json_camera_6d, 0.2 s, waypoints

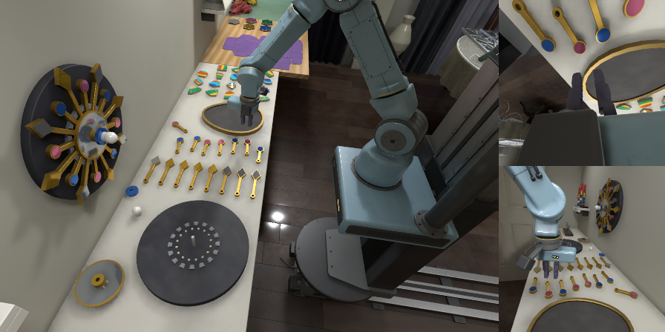R -2 -159 991, -5 68 73, -93 -30 22, 17. Base. Camera 1514, 6 -68 -73
{"arm": {"position": [-0.002, -0.159, 0.991], "rotation": [-0.365, 0.670, -0.647, -0.930, -0.297, 0.218], "gripper": 0.017}, "base": [0.000, 0.000, 0.000]}

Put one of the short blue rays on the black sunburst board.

{"arm": {"position": [-0.034, -0.118, 1.003], "rotation": [-0.173, 0.714, -0.678, -0.983, -0.163, 0.078], "gripper": 0.017}, "base": [0.000, 0.000, 0.000]}
